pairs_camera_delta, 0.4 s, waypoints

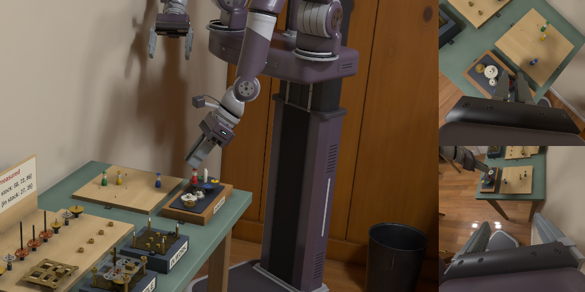R -145 -269 2124, -8 92 -38, -100 -6 8, 94. L -66 35 1808, -59 79 15, -24 -35 90, 17. Base. Camera 779, 6 -94 -35

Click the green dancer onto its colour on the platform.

R: position x=+0 y=+0 z=+1 | L: position x=-71 y=-32 z=+2 rotation rx=-0.5 ry=+3.3 rz=+1.7 grip=+15 | base forward=+0 left=+0 turn_left=+0.0
